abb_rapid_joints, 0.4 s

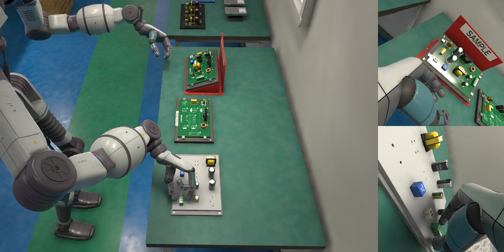R joints 70 48 -101 104 3 -89 64, 626 -335 39, 7 -71 -70, 100 3 6, 13, tips 21 34 153, 23 82 155, 9 54 93. L joints -10 30 24 107 76 -58 43, 492 427 101, 27 -87 -41, -78 -45 44, 30, tips 21 -33 153, 30 -83 154, 6 -83 154. Torso joints 546. Base. Camera 669 -1013 1122, -2 69 -73, 100 4 1
T_ROB_R: MoveAbsJ [69.6,47.6,-100.7,104.3,2.5,-89.3,64.4], vmax, fine, tool0;
T_ROB_R: g_MoveTo 13.4;
T_ROB_R: Set_thumb [21.5,34.3,153.4];
T_ROB_R: Set_index [23.1,81.8,154.5];
T_ROB_R: Set_middle [8.9,54.4,92.8];
T_ROB_L: MoveAbsJ [-9.8,29.9,24.3,106.5,76.1,-58.1,43.5], vmax, fine, tool0;
T_ROB_L: g_MoveTo 29.7;
T_ROB_L: Set_thumb [21.5,-33.1,153.4];
T_ROB_L: Set_index [29.7,-83.0,154.5];
T_ROB_L: Set_middle [6.0,-83.4,154.3];
Set_torso [545.6];
Set_base [0.0,0.0,0.0];

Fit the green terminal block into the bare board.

T_ROB_R: MoveAbsJ [69.3,47.4,-100.7,104.0,2.3,-89.1,64.6], vmax, fine, tool0;
T_ROB_R: g_MoveTo 10.6;
T_ROB_R: Set_thumb [21.5,38.3,153.4];
T_ROB_R: Set_index [23.1,79.8,154.5];
T_ROB_R: Set_middle [8.9,54.4,92.2];
T_ROB_L: g_MoveTo 30.2;
T_ROB_L: Set_thumb [21.2,-32.5,153.2];
T_ROB_L: Set_index [29.7,-82.6,154.7];
T_ROB_L: Set_middle [6.0,-83.7,154.0];
Set_base [0.0,-0.1,0.0];
